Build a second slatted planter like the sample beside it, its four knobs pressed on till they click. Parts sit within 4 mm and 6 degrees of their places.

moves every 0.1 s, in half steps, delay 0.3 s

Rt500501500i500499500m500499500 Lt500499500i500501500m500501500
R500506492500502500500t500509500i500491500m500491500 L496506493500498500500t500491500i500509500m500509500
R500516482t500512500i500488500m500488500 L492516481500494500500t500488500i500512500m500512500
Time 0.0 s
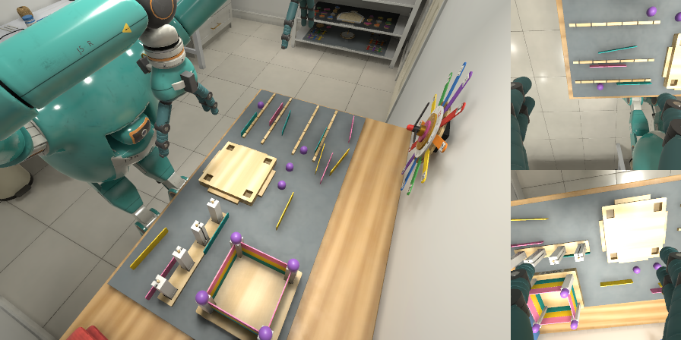C552 R462592348500600500553500585126t500425646i512574647m488574647e405552303 L527587438501600500448500415126t500575645i512426647m488426647e482563489

R500524471500504500500t500511500i500489500m500489500 L485530466500488500500t500489500i500511500m500511500e512516498
R499526465500506500500t500508499i500490499m500490499 L479544449500482500500t500492500i500511500m500511500e517520492
R499526465500506500500t500507500i500489500m500489500 L475556440500478500500t500493500i500511500m500511500
R499528467500506500500t500506500i500489500m500489500 L472562432500478500500t500494500i500511500m500511500
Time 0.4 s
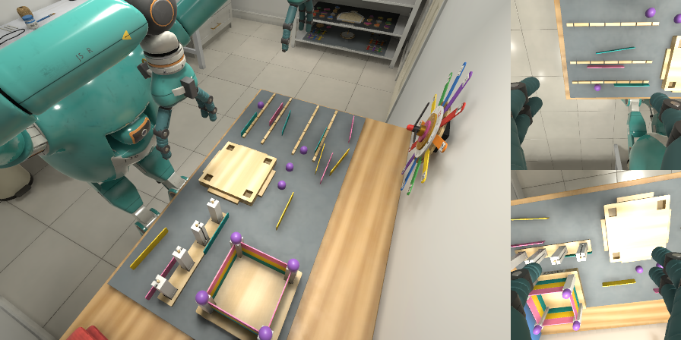C552 R462595346500600500554500584112t500435646i512564647m488564647e405553301 L526589436501600500451500413113t500565646i512436647m488436647e482563489

R499528467500506500500t500506500i500488500m500488500 L470564433500476500500t500494500i500511500m500511500
R499528465500506500500t500507500i500489500m500489500 L472566432500476500500t500494500i500511500m500511500
R501528465500506500500t500508500i500489500m500489500 L475566438498478500500t500493500i500511500m500511500
R501528467500506500500t500508500i500488500m500488500 L477566446498478500500t500492500i500511500m500511500
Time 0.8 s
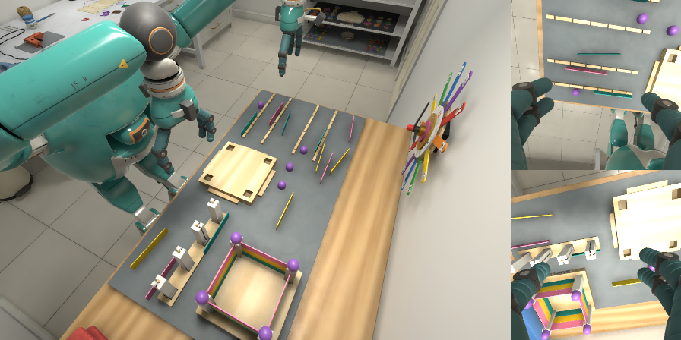C552 R461600338500600500558500581091t500443646i512551647m488551647e402556296 L520602422500600500465500406092t500557646i512448647m488448647e486566487

R499528467500506500500t500509500i500488500m500488500 L485556464498484500500t500491500i500512500m500512500e509500482
R499528467500506500500t500509500i500489500m500489500 L492542483500492500500t500491500i500512500m500512500
R499530467500506500500t500509500i500495500m500495500 L497524495500496500500t500491500i500505500m500505500
R500530469500506500500t500510500i500496500m500496500e485506487 Lt500491500i500505500m500505500
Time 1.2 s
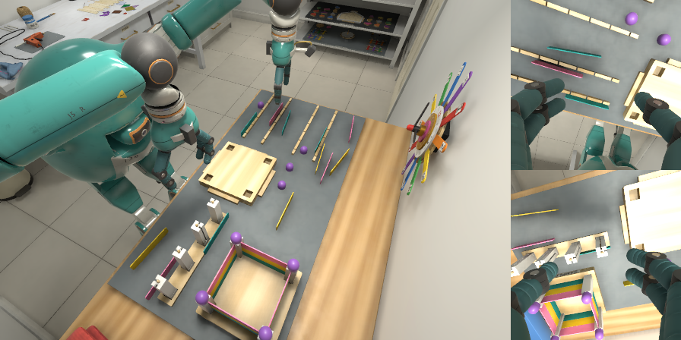C552 R461607331500600501562500579069t500452646i512538647m488538647e400560292 L514616410500600500481500402071t500549646i512461647m488461647e489567481

R500530469498506500500t500511500e487510486 Lt500489500
R500528469498506500500t500509498i500491498m500491498e489514486 Lt500496499i500505499m500505499
R500530469500506500500t500503500i500499500m500499500e489518484 Lt500485496i500513497m500513497
R500530469500506498500t500507499i500496499m500496499e487512486 Lt500497499i500502499m500502499
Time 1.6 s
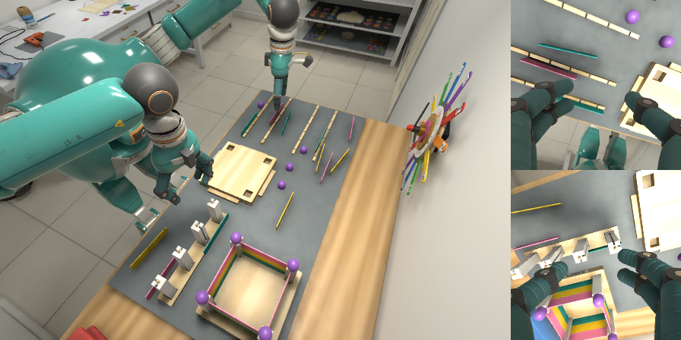C552 R461613324500600500565500576050t500463646i512530647m488530647e397563288 L514620409500600500484500401052t500538646i512469647m488469647e490567480

R500532469500506500500t500501501i500503501m500503501 Lt500488498i500506499m500506499
R501534473500506500500 Lt500503501i500493501m500493501
R500536480500506500500 Lt500503501
R500534490t500499500 Li500494501m500494501
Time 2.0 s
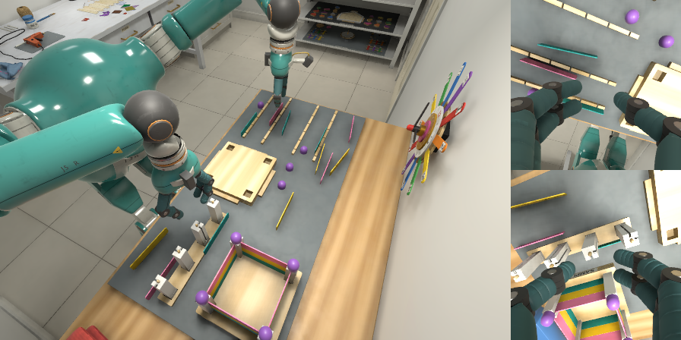C552 R461620317500600500569500573038t500471645i512526646m488526646e394566285 L514620409500600500484500401034t500528644i512477645m488477645e490567480

R499522496
R500510498
hold
hold
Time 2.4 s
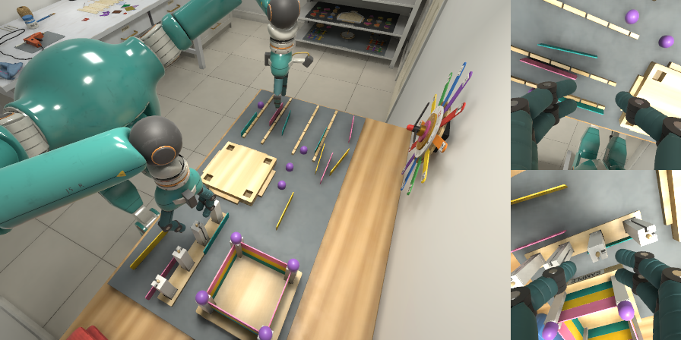C552 R461627314500600500571500570041t500470646i512528647m488528647e393569283 L514620409500600500484500401041t500530645i512472646m488472646e489567480

R502502502t500501500i500498500m500498500
R506518499t500505500i500494500m500494500
R509538496
R508546498t500505500i500494500m500494500
R502544500t500505500i500494500m500494500
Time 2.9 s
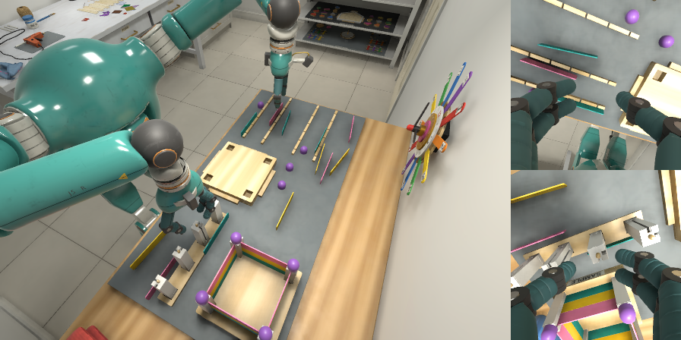C552 R461628313500600500571500570040t500470646i512528647m488528647e393570283 L514620409500600500484500401042t500530645i512471646m488471646e489567480

R500534500t500505500i500494500m500494500
R500522500t500505500i500494500m500494500e500500500
R500510500t500505500i500494500m500494500e498496500
R500502500t500505500i500494500m500494500
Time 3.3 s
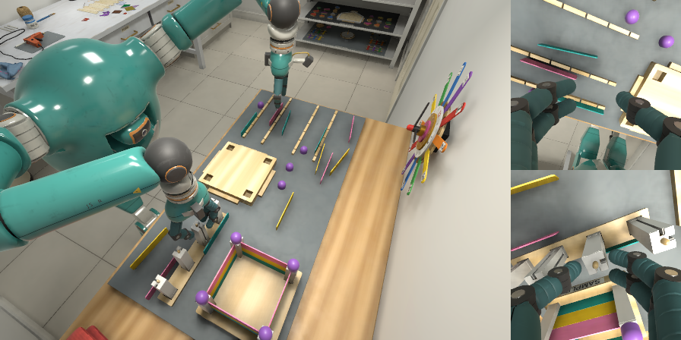C552 R462638313500600500571500570026t500477646i512520647m488520647e395574282 L514620409500600500484500401042t500530645i512471646m488471646e489567480

Rt500503500i500499500m500494500
Rt500500499i500499499m500494499
Rm500494500
Rm500494500
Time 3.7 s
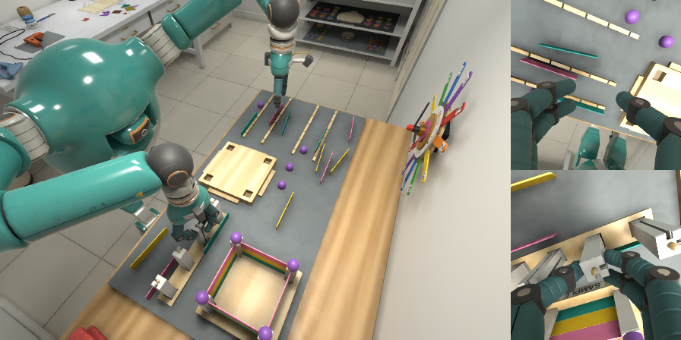C552 R462639313500600500571500570016t500481646i512516648m488514647e395574282 L514620409500600500484500401042t500530645i512471646m488471646e489567480

Rm500495500
Rt500506498i500495498m500497498
Rt500516494i500488495m500491494
Rt500524489i500481492m500485491
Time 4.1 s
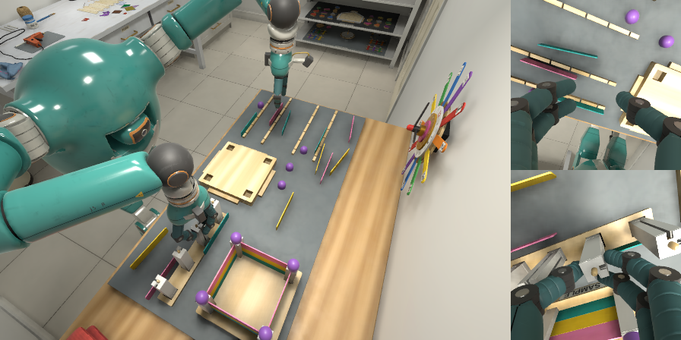C552 R462640313500600500571500570014t500480645i512516647m488507647e395574282 L514620409500600500484500401042t500530645i512471646m488471646e489567480

Rt500524488i500479491m500486492
Rt500522489i500477490m500489495
Ri500476489m500492496
R500498500m500493497
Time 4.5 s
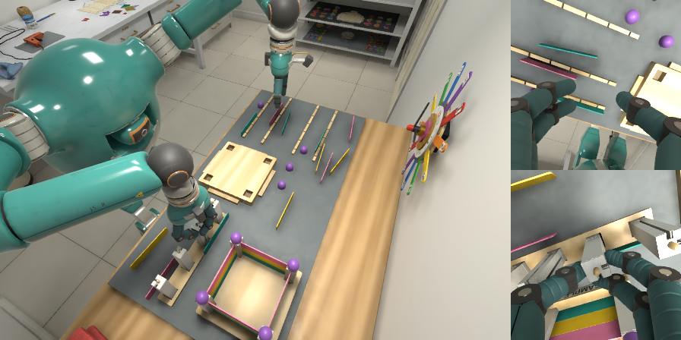C552 R462640313500600500571500570006t500485644i512516647m488500643e395574282 L514620409500600500484500401042t500530645i512471646m488471646e489567480

R500486500
R500470500
R500454498
R500442500
R500424500
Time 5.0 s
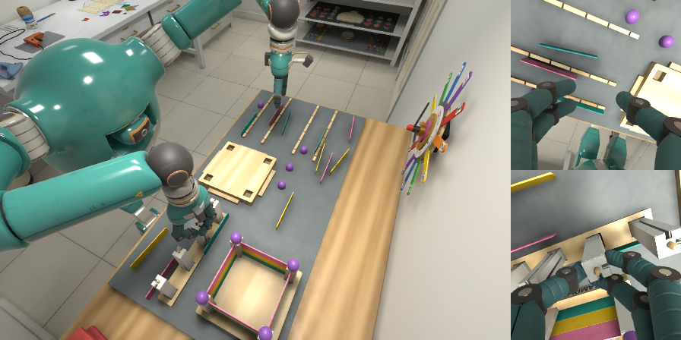C552 R462638313500600500571500570005t500485644i512516647m488499643e395574282 L514620409500600500484500401042t500530645i512471646m488471646e489567480

R498408502e497462517
R497406517498500498500e501456522
R497418537496500499500t500522489i500475488m500494497e507462525 L500500500
R495448566493500497500e516466529
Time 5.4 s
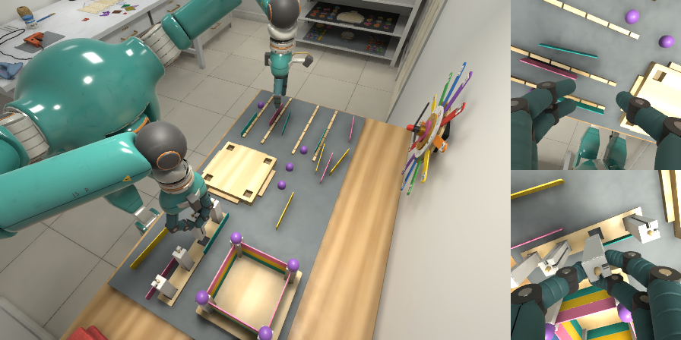C552 R462626313500600500571500570005t500485644i512516647m488499643e394570283 L514620409500600500484500401042t500530645i512471646m488471646e489567480

R494478589493500497500e525470534
R492498602493500495500e532474536
R490510602493500495500e537480539
R490522600493500495500i500474488m500495498e540482545
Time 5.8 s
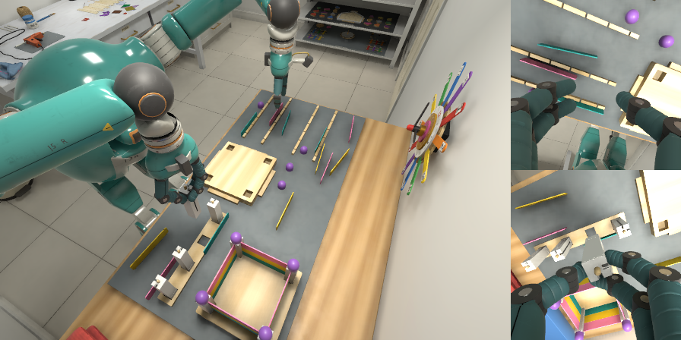C552 R462609321501600497571501570005t500485644i512516647m488499643e395561288 L514621409500600500484500401042t500530645i512471646m488471646e490567480

R493532597493500497500e543484548
R494544591493500497500
R493554585493500495500
R493564567495500495500
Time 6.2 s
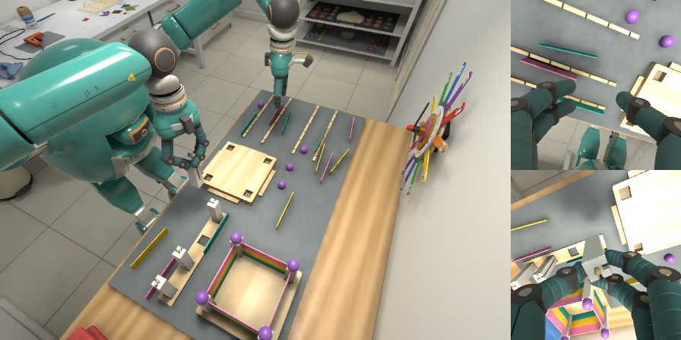C552 R460611343505600491571503570005t500485644i512516647m488500643e403556297 L514621409500600500484500401042t500530645i512471646m488471646e490567480

R496568548495500497500
R499558525e525512521
R500540510498500498500e512506510
R498520502i500474487m500496498
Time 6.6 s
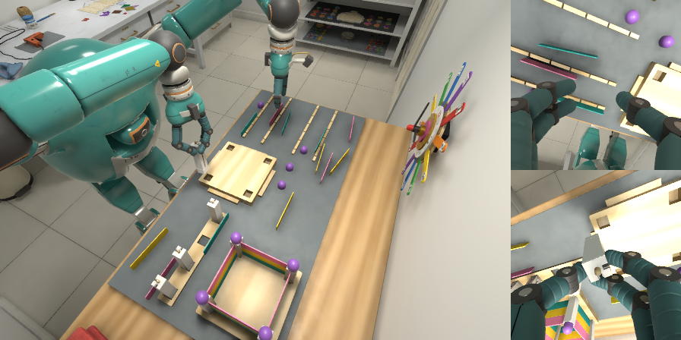C552 R460622361508599486571505570005t500486644i512516647m488500643e414556307 L514620409500600500484500401042t500530645i512471646m488471646e490567480

hold
hold
hold
R502504502500500498500
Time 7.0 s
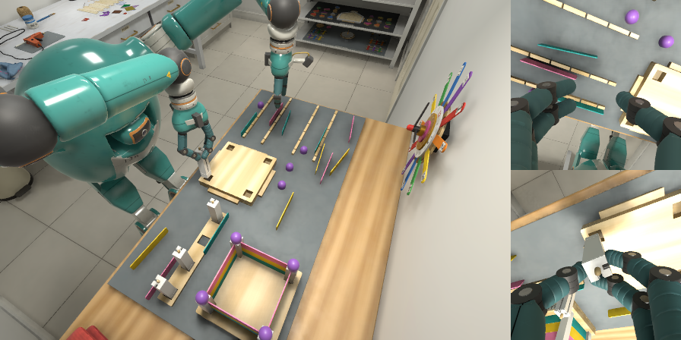C552 R459631364509598483571506570005t500486644i512516647m488500643e418558311 L514620409500600500484500401042t500530645i512471646m488471646e490567480

R503510504499502496500
R501512504
R500510502i500473487m500497499
R499506504
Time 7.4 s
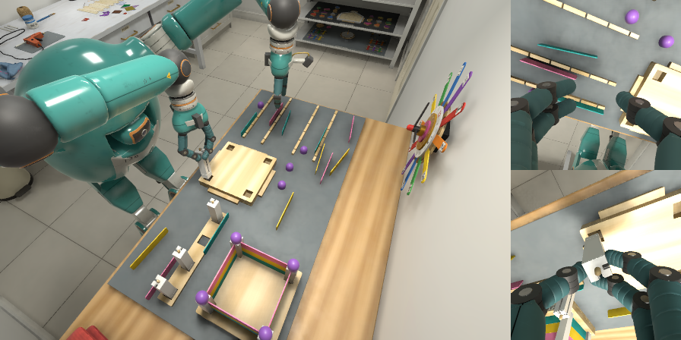C552 R460632364509598483572505570005t500486644i512516647m488500643e418558311 L514620409500600500484500401042t500530645i512471646m488471646e490567480

R497504507
R500504500507500503500
R504508489515500505500
R508512478524500507500
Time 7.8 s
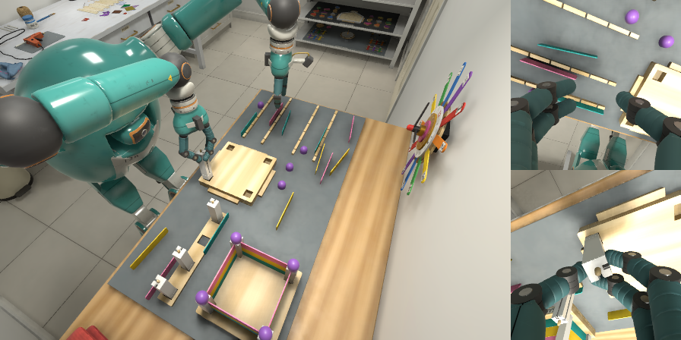C552 R459634365510598483572505569005t500486644i512516647m488500644e419559311 L514620409500600500484500401042t500530645i512471646m488471646e490567480

R509514476526500509500
R506516480520500506500
R504516489513500503500i500472485m500497499
R501510496
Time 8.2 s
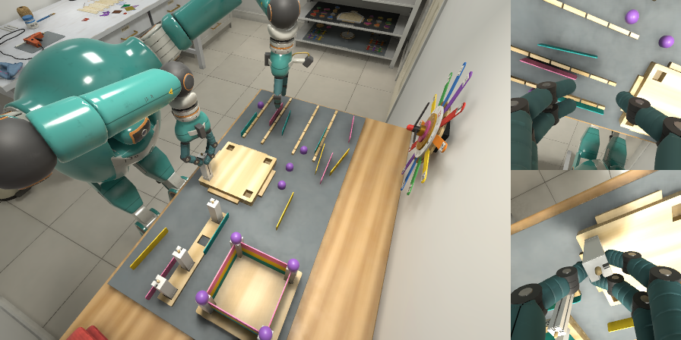C552 R460636362506600496572499569005t500486644i512516647m488500644e417563305 L514620409500600500484500401042t500530645i512471646m488471646e490567480

hold
hold
Rt500511495i500485494m500499500
R500500500t500500501i500499500m500499500
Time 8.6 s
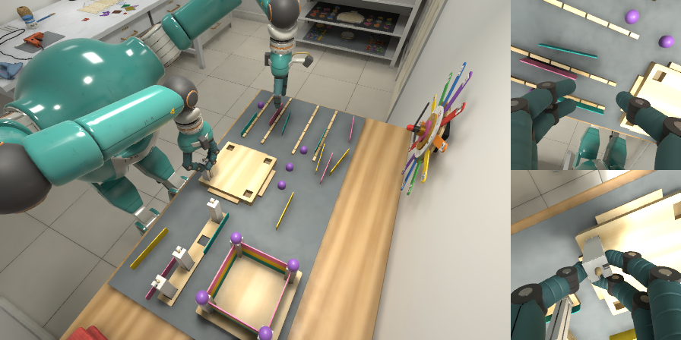C552 R461638361504600504572495569005t500486644i512516646m488500644e415568299 L514620409500600500484500401042t500530645i512471646m488471646e490567480

Rt500498500i500501500m500502500
Rt500497500i500502500m500503500
Rt500497499i500503499m500505500
Rt500492500i500507499m500515501
Rt500486501i500512500m500525502
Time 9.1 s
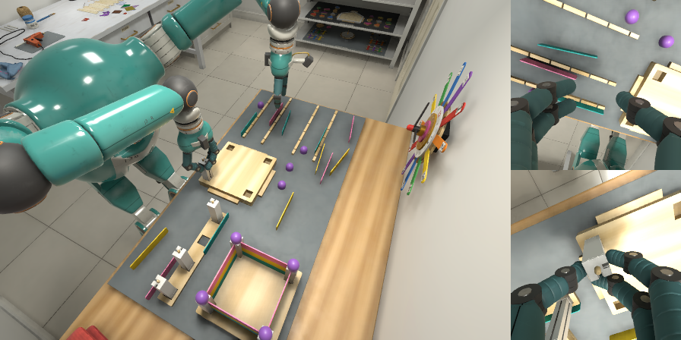C552 R461638361504600504572495569009t500483645i512518647m488501644e415568299 L514620409500600500484500401042t500530645i512471646m488471646e490567480

Rt500489501i500509500
Rt500494501i500505500m500515502
Rm500507501
hold
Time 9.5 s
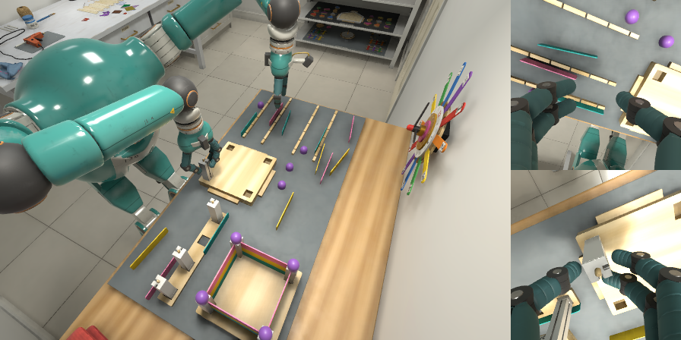C552 R461638361504600504572495569032t500474645i512526646m488518645e415568299 L514620409500600500484500401042t500530645i512471646m488471646e490567480

hold
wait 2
R500488500
R500472500
R499454496500504502500e486476501
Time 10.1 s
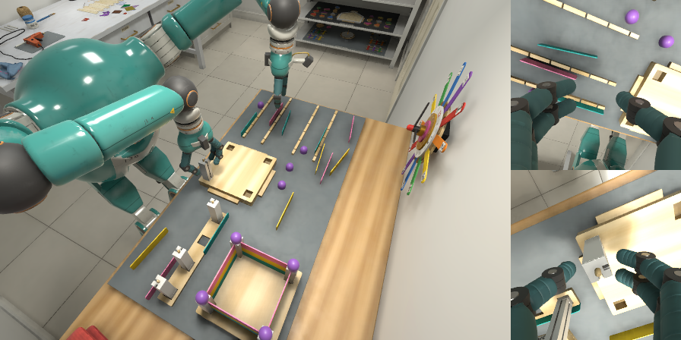C552 R461638361504600504572495569041t500470645i512529646m488528647e415568299 L514620409500600500484500401042t500530645i512471646m488471646e490567480

R498438490500512502500e480466504
R495438476500522500500 L496500491
R491452455498532500500 L487498476
R487468437498536500500 L475498456
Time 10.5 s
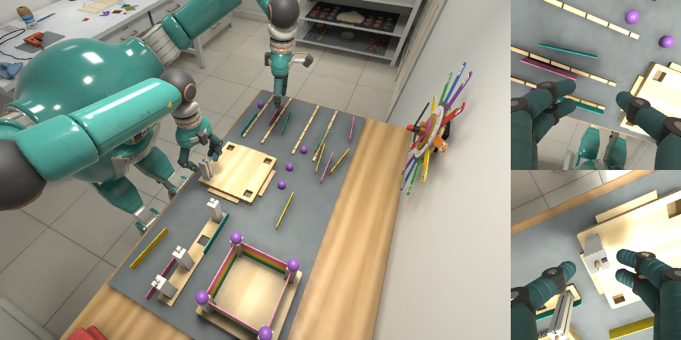C552 R461633360503600504573495568041t500470645i512529646m488528647e413565299 L514620409500600500484500401042t500530645i512471646m488471646e490567480

R486478431500538502500 L462496436
R486484431500538502500 L455496419
R487488429498538502500e453494471 L451496412e509476427
R487492429498538500500e454496473 L449498410498500500500e504476422
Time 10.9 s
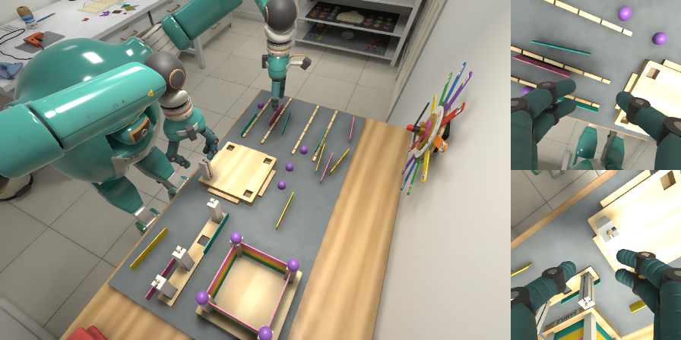C552 R459622352504600502586495551041t500470645i512529646m488528647e406560296 L511620404500600500484500401042t500530645i512471646m488471646e491566476

R486494429500538500500e454502473 L447498411e502478420
R486498429500538502500e456506474 L449498410e499484416
R487498427498538502500 L449498408e494486413
R487500429498538502500 L449502410e490488410
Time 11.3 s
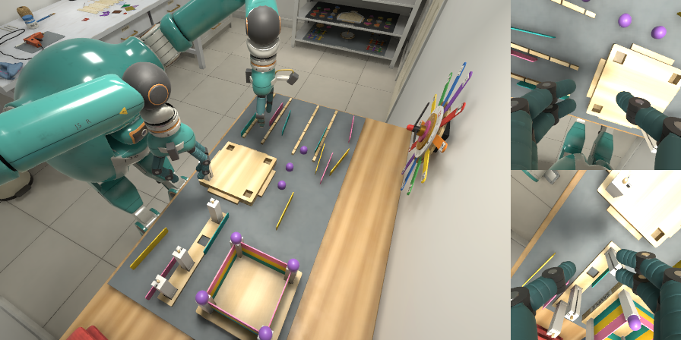C552 R456619336504600501597496525041t500470645i512529646m488528647e395560289 L500619386500600500484500401042t500530645i512471646m488471646e492561461

R486500429500538500500 L449502412
R486502429500538500500 L447502411
R487506429498538502500 L449506410
R487508427498538502500 L449508410
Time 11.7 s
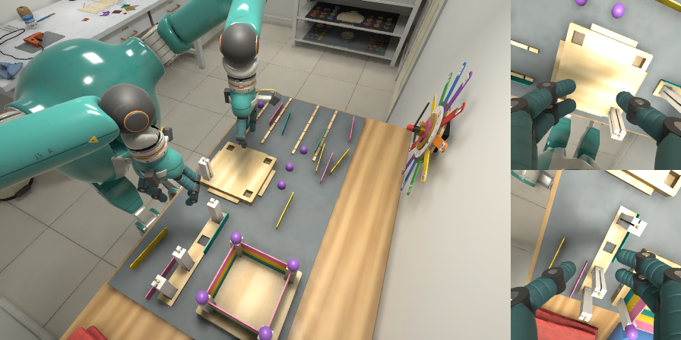C552 R452619321502600500600498496041t500470645i512529646m488528647e386561284 L488619366500600500484500401042t500530645i512471646m488471646e491558442

R487508429500538500500 L449512412500500502500e465506411
R486510429500536500500 L452518416
R486514429500536502500e474508491 L456526423
R488522433500538502500 L468532443
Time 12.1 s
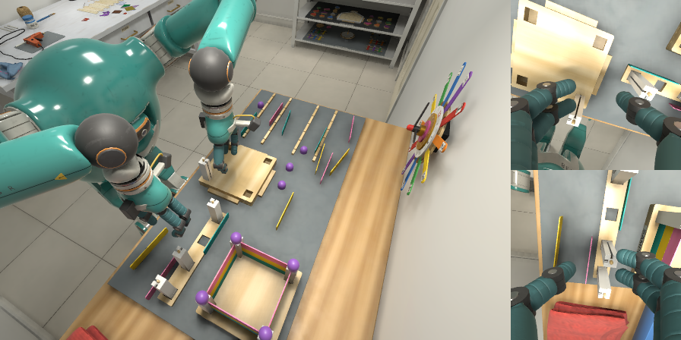C552 R449620305501600500595499468041t500470645i512529646m488528647e378564280 L477621347500600500484500401042t500530645i512471646m488471646e486558422

R489528437500538500500 L484534471
R492534451500532500500 L496526491
R496536472500522500500
R498528490500512500500 L500502502
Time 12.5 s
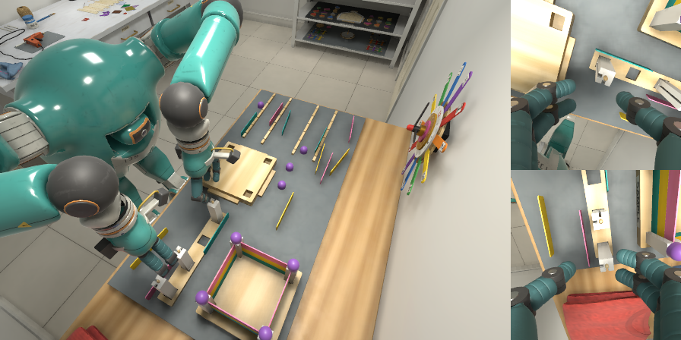C552 R446623290500600500582500442041t500470645i512529646m488528647e372567278 L467626331500600501484501401042t500530645i512471646m488471646e478562405

R499514496 L500500502
R500502500
hold
hold
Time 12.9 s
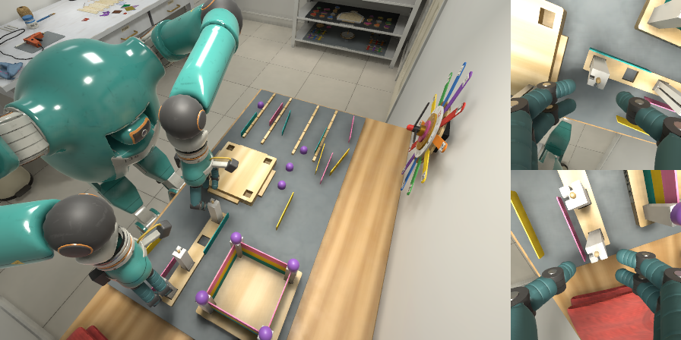C552 R444630283500600500570500429041t500470645i512529646m488528647e370570276 L467629330500600500484500401042t500530645i512471646m488471646e479563404

R500500500
L500502500t500497500i500504500m500504500
L502516498t500496500
L505534495t500496500i500505500m500505500
L503540495500498500500t500496500i500504500m500504500
L502538498t500496500i500504500m500504500
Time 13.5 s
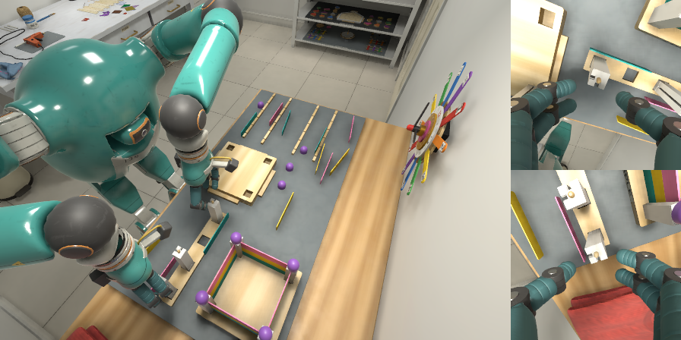C552 R444630283500600500570500429041t500470645i512529646m488528647e370570276 L467630330500600500484500401039t500529645i512473646m488473646e479563404

L500530500t500496500i500504500m500504500
L500520500t500496500i500504500m500504500
L500510500t500496500i500504500m500504500
Lt500496500i500504500m500504500
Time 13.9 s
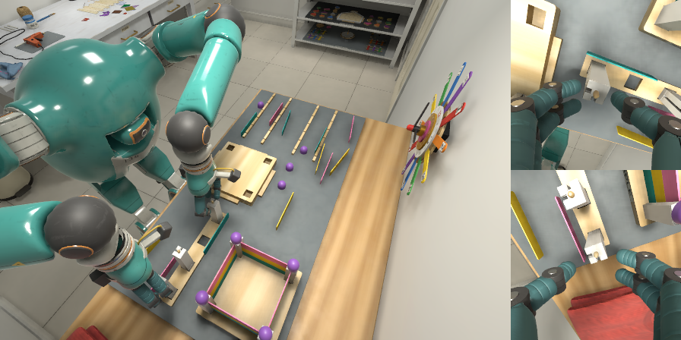C552 R444630283500600500570500429041t500470645i512529646m488528647e370570276 L467638329500600500484500401029t500524645i512478646m488478646e480567403

Lt500496500i500504500m500504500
Lt500496500i500504500m500504500
Lt500496500i500505500m500504500
Lt500501500i500499500m500504500
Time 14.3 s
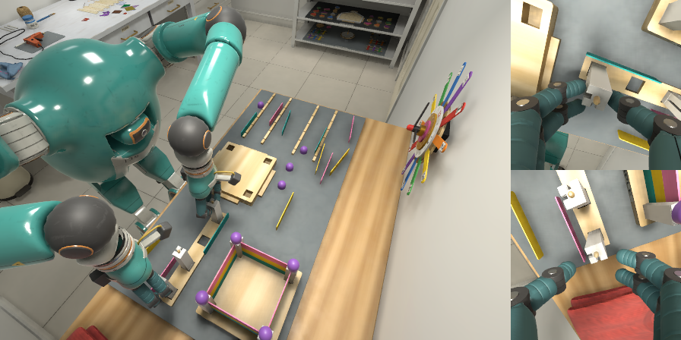C552 R444630283500600500570500429041t500470645i512529646m488528647e370570276 L467640329500600500484500401020t500519645i512482646m488482646e480568403

Li500499500m500504500
Lm500504500
Lm500504500
Lm500505500
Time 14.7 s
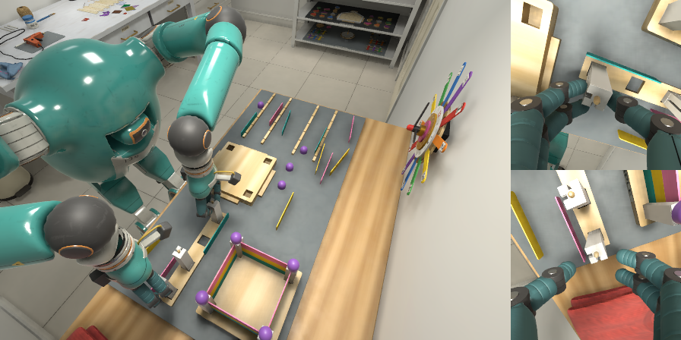C552 R444630283500600500570500429041t500470645i512529646m488528647e370570276 L467640329500600500484500401017t500518646i512483647m488487646e480568403

Lm500505500
Lm500505500
Lt500495499i500505499m500503499
L500498500t500485494i500513495m500509495
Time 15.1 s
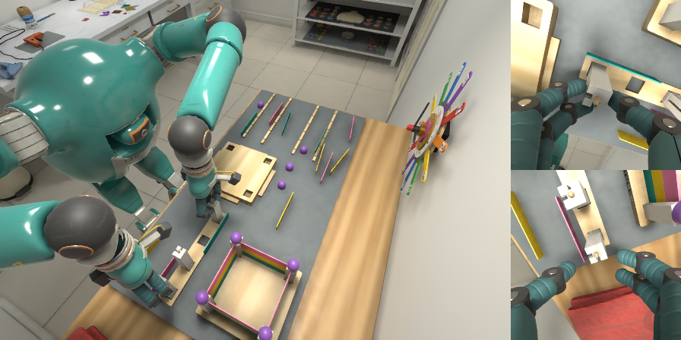C552 R444630283500600500570500429041t500470645i512529646m488528647e370570276 L467640329500600500484500401015t500519645i512482647m488491647e480568403

L500484500t500498500i500503500m500501500
L500468500t500493497i500508497m500505498
L502456502500494500500t500485493i500517493m500510496
L506450507500486502500t500477488i500522490m500516491
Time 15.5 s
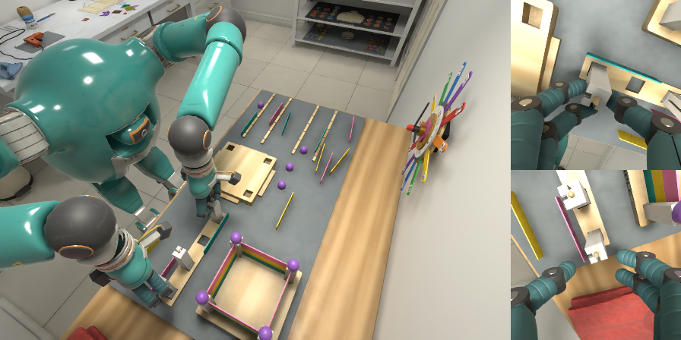C552 R444630283500600500570500429041t500470645i512529646m488528647e370570276 L467639329500600500484500401008t500516644i512483647m488498644e480568403

L514454518499476504500i500522490m500513493
L523464530499466504500i500524489m500508495e508470537
L528472539499462504500t500486494i500523491m500498502e513472544
L529480543499462504500t500488495i500521491m500495503
